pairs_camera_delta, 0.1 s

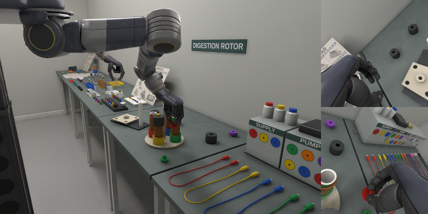R 54 57 902, 1 96 29, 95 8 -30, 6, tips 16 35 124, 24 56 126, 7 55 126, -10 41 57, -22 41 52. L -265 -172 1318, 1 96 29, -93 11 -34, 23, tips 15 -28 124, 24 -66 125, 6 -66 125, -10 -40 66, -22 -39 60. Base. Camera 1245, -1 -96 -29

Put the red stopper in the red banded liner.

R: position x=-18 y=-47 z=+19 rotation rx=-0.1 ry=-4.8 rz=-1.4 grip=-6 thumb thumb_x=+0 thumb_y=+12 thumb_z=-4 index index_x=-1 index_y=-6 index_z=-2 middle middle_x=-1 middle_y=-5 middle_z=-2 ring ring_x=+0 ring_y=+2 ring_z=-1 little little_x=+0 little_y=+0 little_z=+0 | L: position x=+0 y=+0 z=+0 grip=-1 thumb thumb_x=+0 thumb_y=+0 thumb_z=+0 index index_x=+0 index_y=+1 index_z=+0 middle middle_x=+0 middle_y=+0 middle_z=+0 ring ring_x=+0 ring_y=+0 ring_z=+0 little little_x=+0 little_y=+0 little_z=+0 | base forward=+0 left=+0 turn_left=+0.0
